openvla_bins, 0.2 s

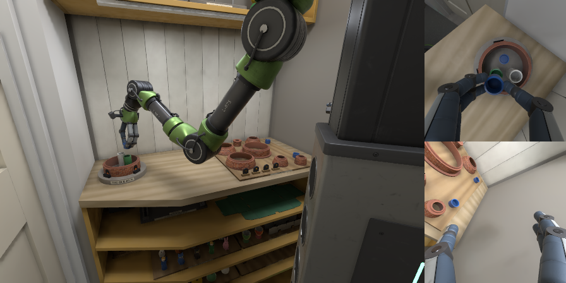R 503 -88 859, -4 3 100, 27 -96 4, 126, tips 0 -75 146, 12 74 147, -12 74 147. L -364 5 844, -14 98 15, -76 -20 62, 25, tips 0 21 145, 12 -21 146, -12 -21 147. Base. Camera 1239, 0 -95 -32

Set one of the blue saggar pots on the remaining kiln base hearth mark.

128 128 128 128 128 128 255 128 128 128 128 128 128 128 128 128 105 148 125 128 125 127 20 128 128 128 128 128 128 128 128 128 128 128 128
